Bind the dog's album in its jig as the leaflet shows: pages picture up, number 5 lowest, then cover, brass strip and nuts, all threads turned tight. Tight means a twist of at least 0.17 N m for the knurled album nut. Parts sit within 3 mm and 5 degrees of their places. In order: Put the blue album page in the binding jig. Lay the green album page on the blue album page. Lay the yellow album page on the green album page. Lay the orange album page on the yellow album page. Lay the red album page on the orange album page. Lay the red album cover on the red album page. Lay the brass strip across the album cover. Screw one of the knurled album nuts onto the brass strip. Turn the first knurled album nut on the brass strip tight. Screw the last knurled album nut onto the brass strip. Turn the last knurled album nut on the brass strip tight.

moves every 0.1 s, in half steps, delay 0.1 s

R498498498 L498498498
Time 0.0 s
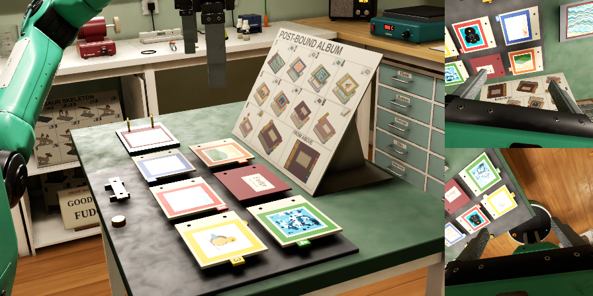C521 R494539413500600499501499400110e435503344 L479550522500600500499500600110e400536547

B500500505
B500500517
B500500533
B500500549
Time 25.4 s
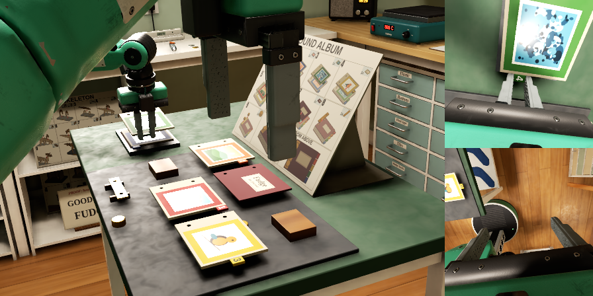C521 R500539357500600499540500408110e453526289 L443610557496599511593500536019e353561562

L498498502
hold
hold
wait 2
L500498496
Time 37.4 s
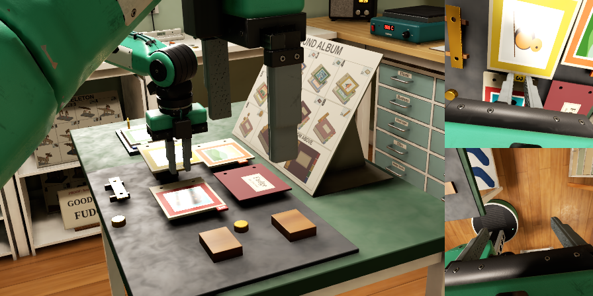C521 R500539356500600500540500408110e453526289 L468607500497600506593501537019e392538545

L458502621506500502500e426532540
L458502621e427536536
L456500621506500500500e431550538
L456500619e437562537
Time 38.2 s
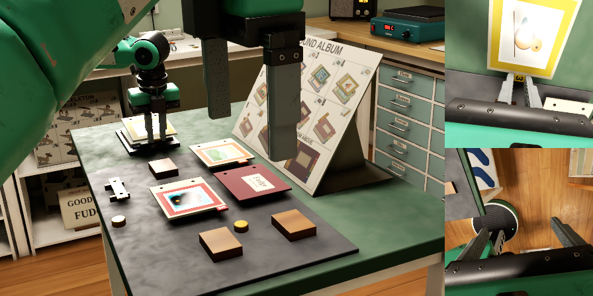C521 R500539357500600500540500408110e453526289 L450608550495599510593501536019e362556560

L484510547
L492506523
hold
hold
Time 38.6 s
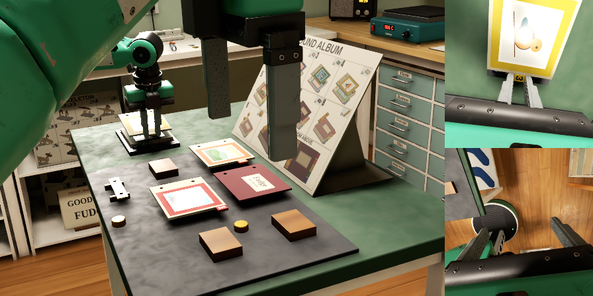C521 R500539357500600500540500408110e453526289 L446610561494599510593501536019e357561562

hold
L500498498
hold
L500498496
hold
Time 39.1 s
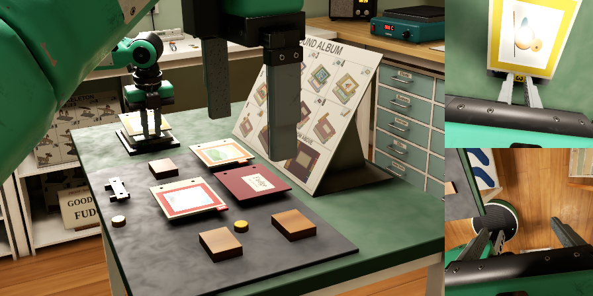C521 R500539357500600499540500408110e453526289 L447610561494599511593501536019e357560562

hold
hold
L498490498492500495500
L498482498485500491500
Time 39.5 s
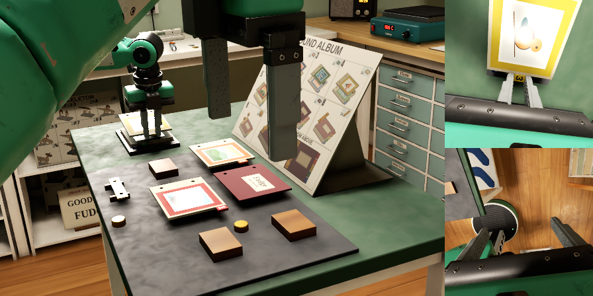C521 R500539357500600499540500408110e453526289 L447610561494599511593501536019e357560562

L498480500481500490500
L498486500481500492500
L500490500484500495500
L498494502488498495500
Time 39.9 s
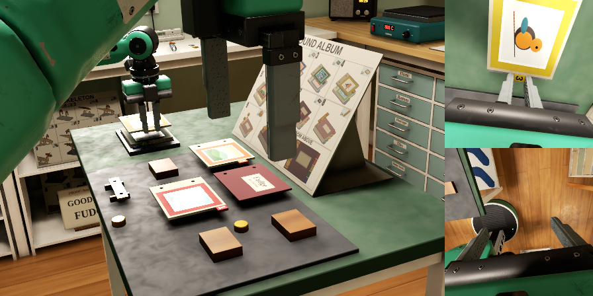C521 R500539357500600500540500408110e453526289 L447607561500600498593500536019e354563562

L498498500
L498502498
L500502496
L500502496
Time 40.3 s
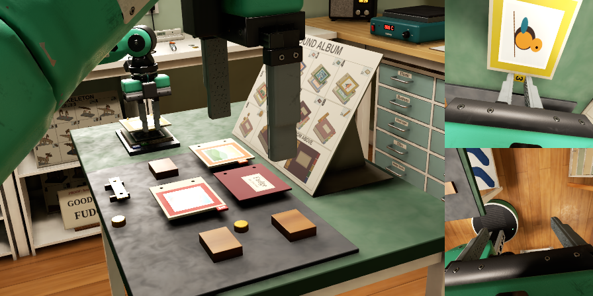C521 R500539357500600499540500408110e453526289 L447607561503600493593500537019e353564563

L498504496
L498508498502500500500
L498512500
L498516500
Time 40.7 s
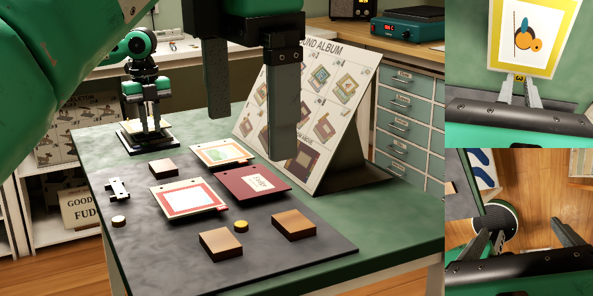C521 R500539357500600499540500408110e453526289 L447608561503600494593500537019e353565563

L498520500
L498520498
L498514498e502494498
L498508498e502494498
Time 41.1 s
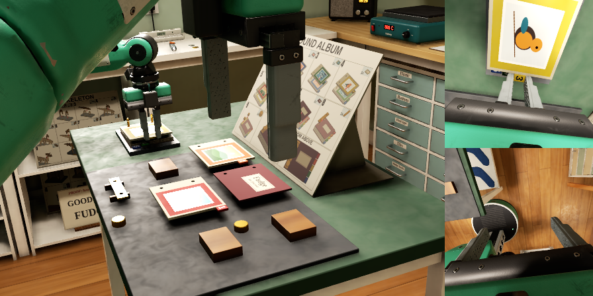C521 R500539357500600499540500408110e453526289 L447612561502600494593500537019e353566563

hold
hold
L500500500498500500500
hold
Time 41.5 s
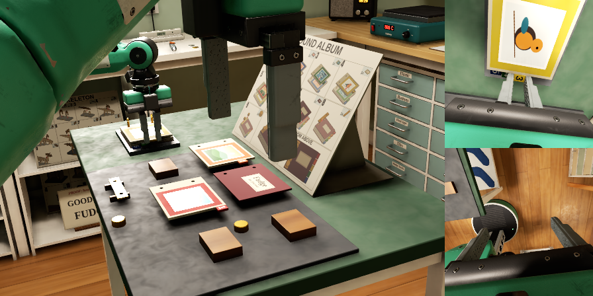C521 R500539357500600500540500408110e453526289 L447613560502600494593500537019e353565563

hold
L498498498500500500517
hold
hold
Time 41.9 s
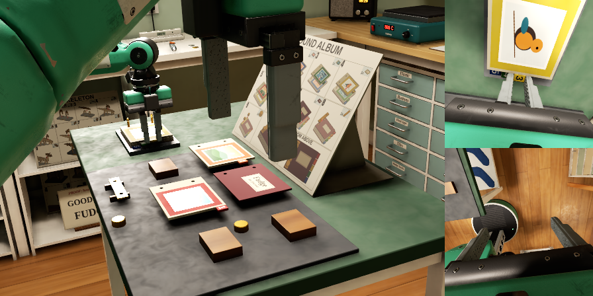C521 R500539357500600499540500408110e453526289 L447614561502600494593500537029e353565563

hold
L498494500
L498480500
L500462498
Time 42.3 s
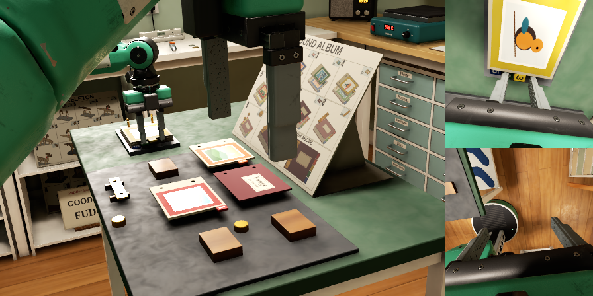C521 R500539357500600499540500408110e453526289 L447613561502600494593501537036e353565563

L507446491
L520440482
L548450458502500500500
L576468436e580446481
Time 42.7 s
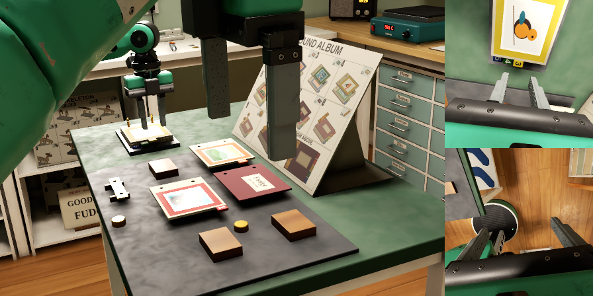C521 R500539357500600499540500408110e453526289 L450602558502600494593500537036e356562562

L591488423504502502500e596446476
L595500422e603456472
L595506422504500500500e603464466
L593508421e604470460
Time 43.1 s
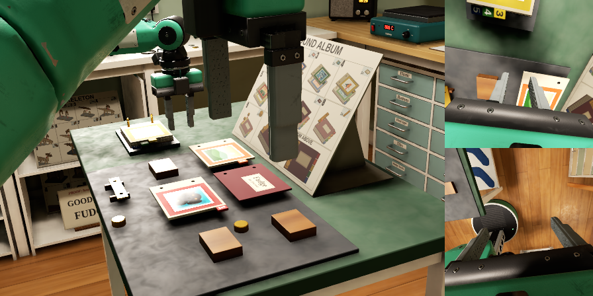C521 R500539357500600499540500408110e453526289 L469600543500600496593501536036e374551557

L595508420504500500500
L595508422
L591508423502500498500e603488448
L582506431502500498500e591490445
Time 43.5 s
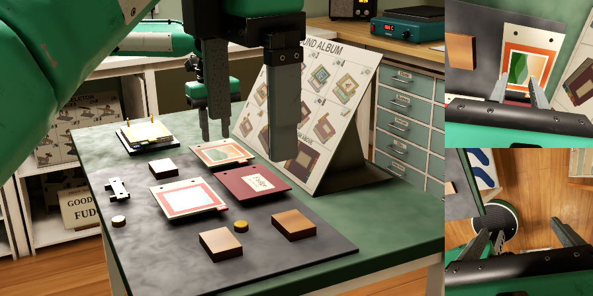C521 R500539356500600500540500408110e453526289 L490602526499600499593501537036e397546548

L563502447
L543502465
L521500484
hold
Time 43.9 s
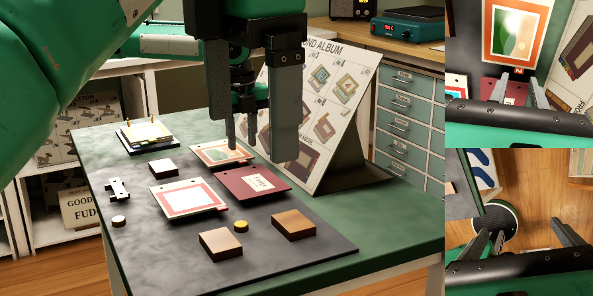C521 R500539356500600500540500408110e453526289 L502603516500600500593500537036e411545539

hold
hold
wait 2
L496498502
hold
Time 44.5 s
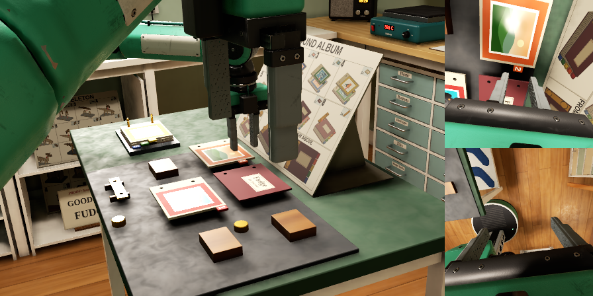C521 R500539356500600500540500408110e453526289 L503603516500600500593500537036e412546539

L496498502
hold
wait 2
L498512500
L496526500502500500500
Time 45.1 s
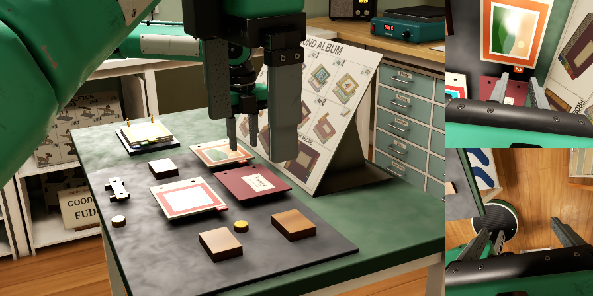C521 R500539356500600500540500408110e453526289 L502604516500600500593500537036e412546539

L496534500
L496534500e508510501
L496528500
L498518500500500500500
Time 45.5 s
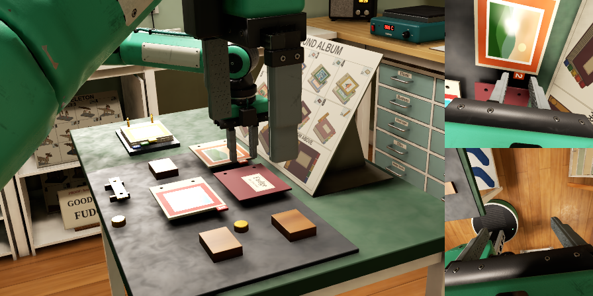C521 R500539356500600500540500408110e453526289 L502611516500600501593500537036e412548540

L498508500
hold
hold
L498498500
L498498500500500500464
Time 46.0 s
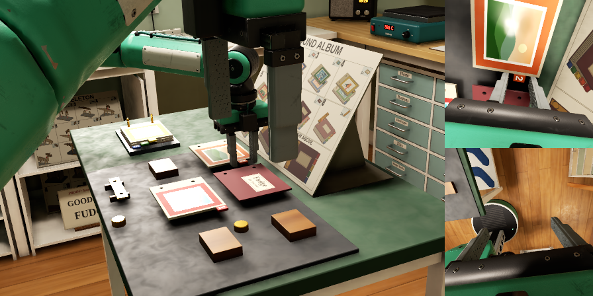C521 R500539356500600500540500408110e453526289 L502613516500600501593500537036e413548540

hold
hold
hold
L498496502
L494478505
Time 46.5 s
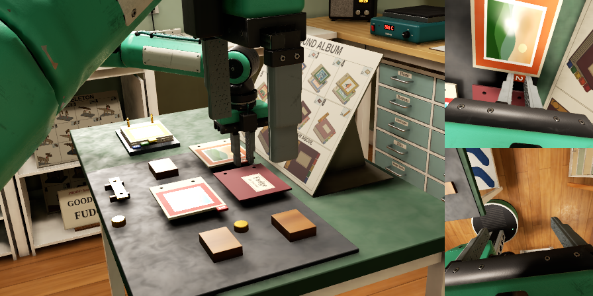C521 R500539356500600500540500408110e453526289 L502613516500600501593500537019e413548540

L483460515
L457460537502500500500e460484519
L431474562504500502500e437488533
L413488581506500502500e422500544
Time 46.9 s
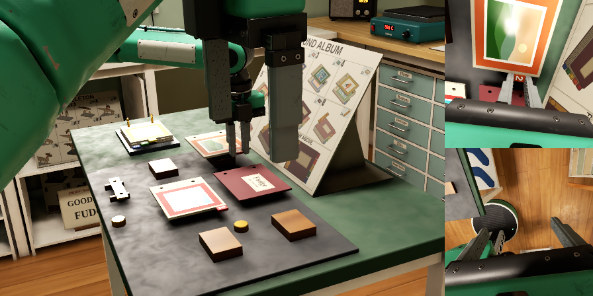C521 R500539356500600500540500408110e453526289 L498607520500600501593500537019e408546542

L406498589508500503500e414510547
L406502587508500505500e414512541
L406504587508500505500e413516537
L406504587510500505500e413522535
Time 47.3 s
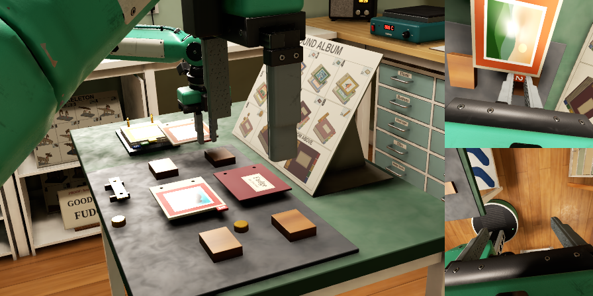C521 R500539357500600500540500408110e453526289 L479606537498600506593500537019e389547552

L406504587510500503500e413526531
L411502583508500503500e416528525
L422504574e426532520
L444508551e450536518
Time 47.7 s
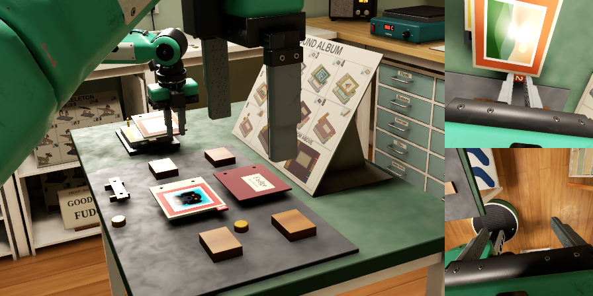C521 R500539357500600500540500408110e453526289 L460607555496599511593499536019e370553558

L463510533e471536516
L483506515e487524509
hold
hold
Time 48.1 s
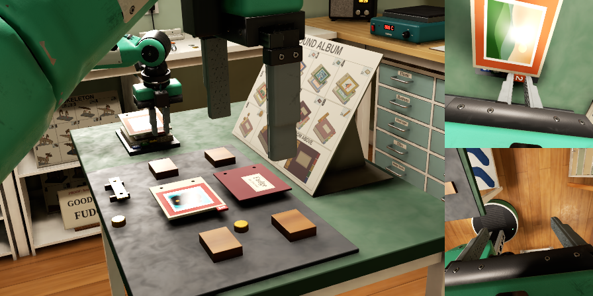C521 R500539357500600499539500408110e453526289 L452610563496599511593500536019e361560562

hold
hold
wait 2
L500498496
hold
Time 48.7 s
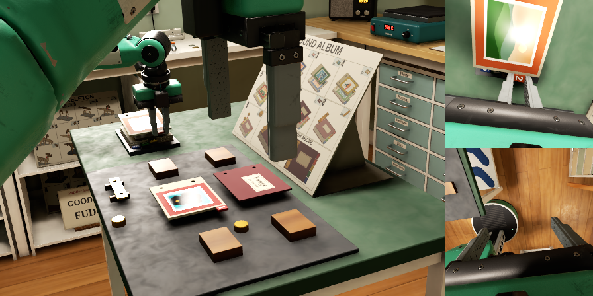C521 R500539357500600499540500408110e453526289 L452610563496599512593500537019e361560562

hold
hold
L498490500492500497500
L498482500482500495500
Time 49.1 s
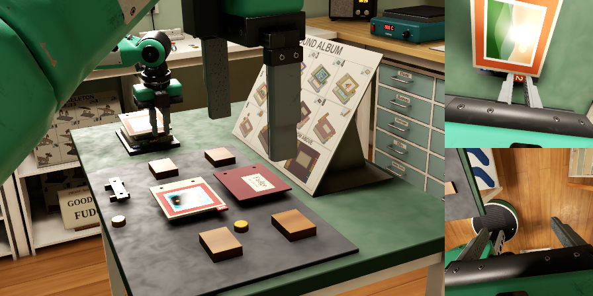C521 R500539357500600499540500408110e453526289 L452609563496599511593500536019e362560562

L498482500479500492500
L498486500481500492500
L498490502484500495500
L498494502488500495500
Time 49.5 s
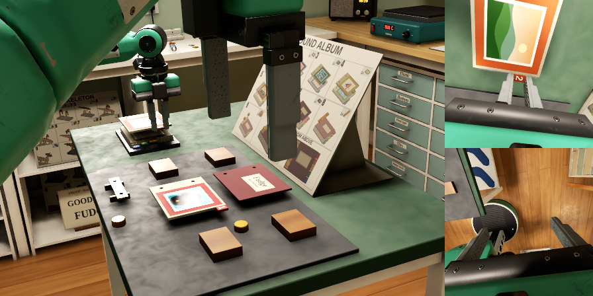C521 R500539357500600500540500408110e453526289 L452606563501600497593500536019e359562562

L498500500
hold
L500502496
L500502496
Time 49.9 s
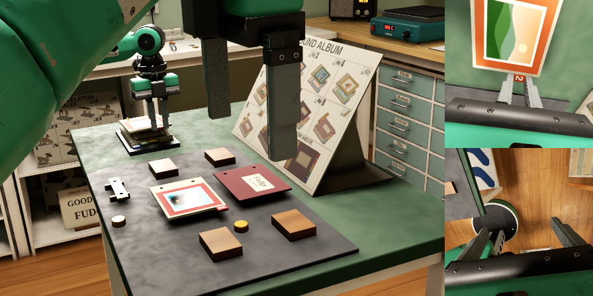C521 R500539357500600500540500408110e453526289 L452607563503600493593500536019e358563563

L498504498
L498506500502500500500
L498510500
L498512500
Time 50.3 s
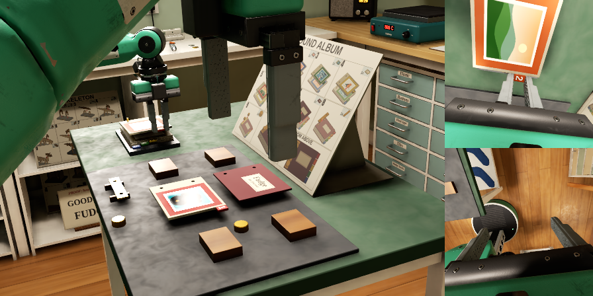C521 R500539357500600499540500408110e453526289 L452608563503600494593500536019e358564563

L498514500
L498514498
L498510498
L498508500
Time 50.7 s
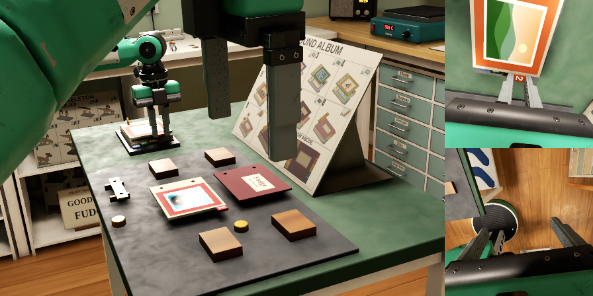C521 R500539357500600500540500408110e453526289 L452611563502600494593500537019e358565563

hold
hold
hold
L498498498500500500517
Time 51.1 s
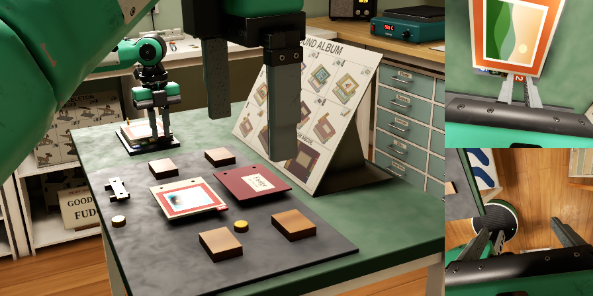C521 R500539357500600500540500408110e453526289 L452612563502600494593500537019e358565563

hold
hold
hold
L498488500e504488496
